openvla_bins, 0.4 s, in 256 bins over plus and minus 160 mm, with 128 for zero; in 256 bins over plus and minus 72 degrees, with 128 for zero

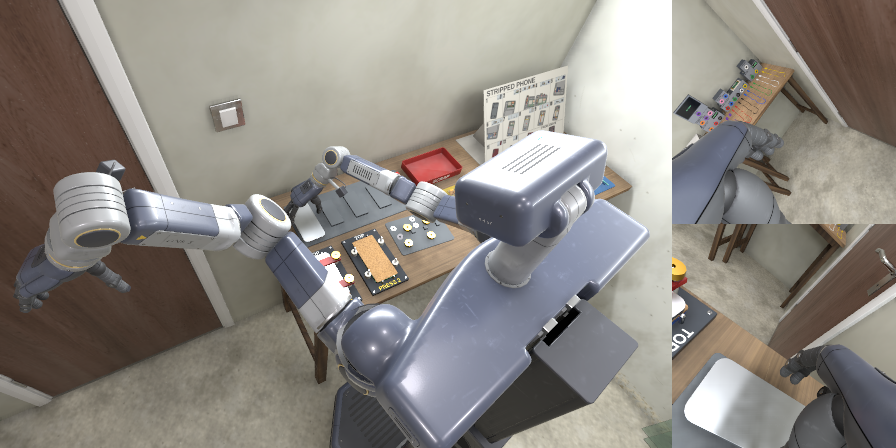R -103 -30 1281, -4 60 80, -91 31 -28, 83, tips 15 -2 124, 24 96 126, 7 96 126, -10 40 66, -22 39 60. L -393 98 598, -4 60 80, 100 0 5, 96, tips 15 12 123, 21 -106 124, 4 -106 125, -13 -107 122, -28 -104 102. Base. Camera 1919, 4 -60 -80

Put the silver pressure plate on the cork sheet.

130 134 133 128 126 125 223 128 128 128 128 128 128 128 128 128 128 128 128 128 128 128 128 128 128 128 128 128 255 128 128 128 128 128 128 128 128 128 128 128 128 128 128 128 128 128 128
